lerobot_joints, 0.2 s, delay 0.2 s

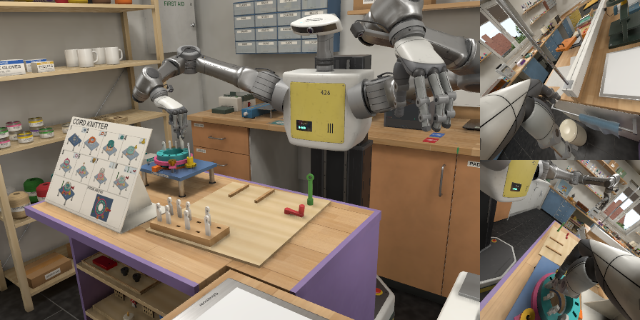R joints 113 105 -126 106 -31 65 92, 450 -376 1023, 0 10 -100, 10 99 10, 0, tips 17 41 134, 18 58 135, 7 48 68, -11 47 60. L joints 90 77 -61 94 69 -102 74, 681 463 1196, 0 0 -100, -72 -69 0, 104, tips 9 10 133, 25 -112 135, 7 -113 135, -11 -113 131. Torso joints 635. Base. Camera 1480 651 1362, -77 -57 -30, -58 81 -5
{"right_j1.pos": 112.7, "right_j2.pos": 105.2, "right_j3.pos": -125.5, "right_j4.pos": 105.7, "right_j5.pos": -30.5, "right_j6.pos": 65.0, "right_j7.pos": 91.9, "right_grip.pos": 0, "right_thumb_x.pos": 17.0, "right_thumb_y.pos": 41.0, "right_thumb_z.pos": 134.0, "right_index_x.pos": 17.7, "right_index_y.pos": 58.3, "right_index_z.pos": 134.9, "right_middle_x.pos": 7.1, "right_middle_y.pos": 48.4, "right_middle_z.pos": 67.7, "right_ring_x.pos": -10.8, "right_ring_y.pos": 46.6, "right_ring_z.pos": 60.2, "left_j1.pos": 89.7, "left_j2.pos": 76.9, "left_j3.pos": -60.6, "left_j4.pos": 93.8, "left_j5.pos": 68.9, "left_j6.pos": -101.5, "left_j7.pos": 74.4, "left_grip.pos": 100, "left_thumb_x.pos": 8.8, "left_thumb_y.pos": 9.9, "left_thumb_z.pos": 133.1, "left_index_x.pos": 24.9, "left_index_y.pos": -112.4, "left_index_z.pos": 134.9, "left_middle_x.pos": 6.5, "left_middle_y.pos": -112.6, "left_middle_z.pos": 135.3, "left_ring_x.pos": -11.3, "left_ring_y.pos": -113.2, "left_ring_z.pos": 131.3, "t1.pos": 634.7, "forward.pos": 0.0, "left.pos": 0.0, "turn_left.pos": 0.0}

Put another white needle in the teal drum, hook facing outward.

{"right_j1.pos": 110.3, "right_j2.pos": 104.9, "right_j3.pos": -126.2, "right_j4.pos": 106.5, "right_j5.pos": -30.2, "right_j6.pos": 62.5, "right_j7.pos": 89.6, "right_grip.pos": 0, "right_thumb_x.pos": 20.5, "right_thumb_y.pos": 51.7, "right_thumb_z.pos": 130.3, "right_index_x.pos": 19.2, "right_index_y.pos": 47.9, "right_index_z.pos": 131.0, "right_middle_x.pos": 7.0, "right_middle_y.pos": 48.4, "right_middle_z.pos": 67.7, "right_ring_x.pos": -10.8, "right_ring_y.pos": 46.7, "right_ring_z.pos": 60.2, "left_j1.pos": 89.7, "left_j2.pos": 76.9, "left_j3.pos": -60.6, "left_j4.pos": 93.8, "left_j5.pos": 68.9, "left_j6.pos": -101.6, "left_j7.pos": 74.5, "left_grip.pos": 100, "left_thumb_x.pos": 8.8, "left_thumb_y.pos": 9.9, "left_thumb_z.pos": 133.1, "left_index_x.pos": 24.9, "left_index_y.pos": -112.4, "left_index_z.pos": 134.9, "left_middle_x.pos": 6.5, "left_middle_y.pos": -112.6, "left_middle_z.pos": 135.3, "left_ring_x.pos": -11.3, "left_ring_y.pos": -113.2, "left_ring_z.pos": 131.3, "t1.pos": 634.7, "forward.pos": 0.0, "left.pos": -0.1, "turn_left.pos": 0.0}
